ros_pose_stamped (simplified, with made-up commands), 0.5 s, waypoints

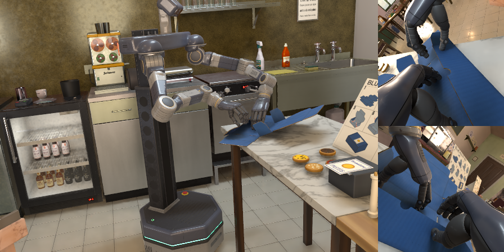R 481 -76 874, 42 -1 -91, 91 -2 42, 31, tips 16 27 124, 21 72 126, 4 73 125, -12 73 121, -28 75 109. L 525 27 836, 2 -2 -100, 3 100 -2, 90, tips 15 6 124, 21 -98 125, 4 -100 125, -12 -99 122, -28 -98 106. Base. Camera 1130 -1536 1335, -53 80 -28, 85 53 -8
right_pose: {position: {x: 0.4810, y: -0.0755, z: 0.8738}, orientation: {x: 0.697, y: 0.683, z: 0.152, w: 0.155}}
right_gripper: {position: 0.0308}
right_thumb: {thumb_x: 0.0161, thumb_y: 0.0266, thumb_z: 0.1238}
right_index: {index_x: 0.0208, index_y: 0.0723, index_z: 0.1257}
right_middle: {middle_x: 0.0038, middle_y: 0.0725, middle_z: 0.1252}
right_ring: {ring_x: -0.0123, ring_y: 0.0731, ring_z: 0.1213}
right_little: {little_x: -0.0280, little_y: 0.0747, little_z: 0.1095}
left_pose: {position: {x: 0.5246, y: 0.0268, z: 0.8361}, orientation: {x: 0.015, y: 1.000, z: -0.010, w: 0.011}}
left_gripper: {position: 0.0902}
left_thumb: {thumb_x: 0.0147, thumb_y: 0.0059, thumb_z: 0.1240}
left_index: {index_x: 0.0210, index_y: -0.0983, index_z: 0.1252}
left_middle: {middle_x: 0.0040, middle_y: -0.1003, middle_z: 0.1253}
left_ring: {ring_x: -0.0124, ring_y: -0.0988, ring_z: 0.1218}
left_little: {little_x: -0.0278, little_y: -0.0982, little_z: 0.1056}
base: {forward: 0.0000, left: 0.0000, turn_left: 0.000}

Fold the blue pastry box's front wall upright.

right_pose: {position: {x: 0.4819, y: -0.0758, z: 0.8682}, orientation: {x: 0.697, y: 0.683, z: 0.151, w: 0.157}}
right_gripper: {position: 0.0416}
right_thumb: {thumb_x: 0.0153, thumb_y: 0.0156, thumb_z: 0.1255}
right_little: {little_x: -0.0279, little_y: 0.0748, little_z: 0.1095}
left_pose: {position: {x: 0.5213, y: 0.0282, z: 0.8244}, orientation: {x: 0.018, y: 1.000, z: 0.001, w: 0.004}}
left_gripper: {position: 0.0752}
left_thumb: {thumb_x: 0.0177, thumb_y: 0.0010, thumb_z: 0.1250}
left_index: {index_x: 0.0209, index_y: -0.0985, index_z: 0.1252}
left_middle: {middle_x: 0.0059, middle_y: -0.0952, middle_z: 0.1271}
left_ring: {ring_x: -0.0124, ring_y: -0.0990, ring_z: 0.1218}
left_little: {little_x: -0.0283, little_y: -0.0993, little_z: 0.1055}
base: {forward: -0.0001, left: 0.0000, turn_left: 0.000}
